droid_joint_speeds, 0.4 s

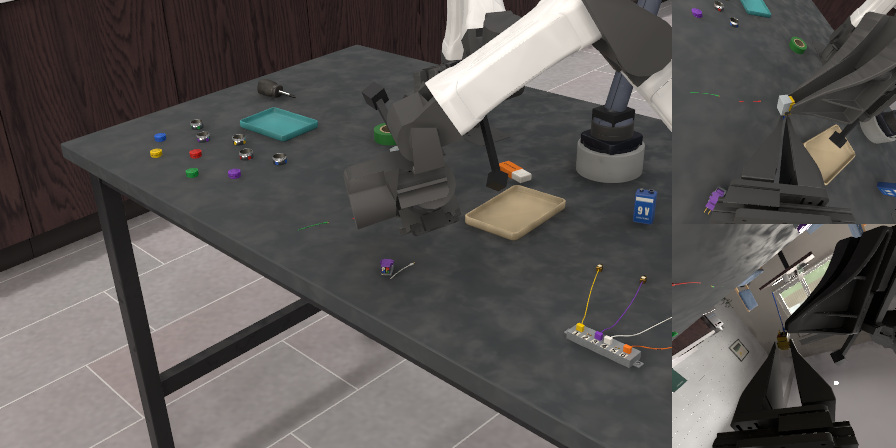R joints 64 2 146 -45 156 30, 352 -40 121, 99 -5 -9, 8 94 32, 16. L joints 23 39 82 67 31 95, 370 -18 108, -41 -76 -51, -91 35 22, 5. Camera 963 876 597, -42 -78 -47, -86 50 -7

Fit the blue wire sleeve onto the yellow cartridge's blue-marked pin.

[-0.01, 0.00, 0.00, 0.01, -0.02, 0.02, 0.82, -0.11, 0.04, -0.11, 0.21, 0.05, -0.18, 0.93]
